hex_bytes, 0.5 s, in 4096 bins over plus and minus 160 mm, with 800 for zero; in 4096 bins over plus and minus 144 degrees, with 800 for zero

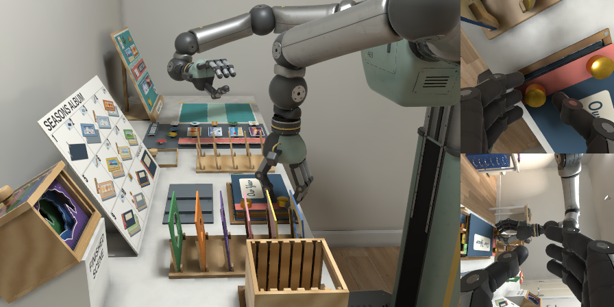R -13 242 1219, 62 1 -78, 1 -100 0, 20, tips 0 -20 145, 23 18 146, 0 18 147, -23 18 147. L 117 422 869, 0 100 0, -89 0 46, 34, tips 0 26 145, 23 -24 146, 0 -26 147, -23 -24 146. Base. Camera 471, 0 35 94, 100 -1 0

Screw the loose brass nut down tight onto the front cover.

800800800800800800D7B80080080080080080080080080080080080081B7E87EB8027FD46EBB5800800800800800800800800800800800800800800800
